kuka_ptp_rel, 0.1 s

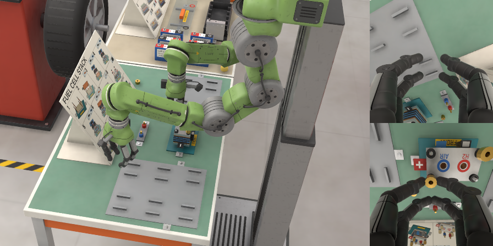R joints -43 -32 58 85 123 145 74, 310 21 93, 0 0 -100, -3 100 0, 14, tips 18 -15 146, 18 15 146, -18 6 143, -18 -6 142. L joints 15 -19 55 77 121 146 -98, 444 295 107, 2 1 -100, 91 -42 2, 28, tips 18 22 147, 18 -22 147, -18 -22 147, -18 22 146. Torso joints 822. Base. Camera 117 1385 1296, 8 -73 -67, -99 -16 5

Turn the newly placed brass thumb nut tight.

R: PTP_REL {A1 0.26, A2 0.23, A3 -1.76, A4 2.11, A5 -0.98, A6 1.15, A7 10.56}
R: GRIP(0.6)
L: PTP_REL {A1 0.01, A2 0.11, A3 -0.18, A4 0.11, A5 -0.07, A6 0.09, A7 -0.08}
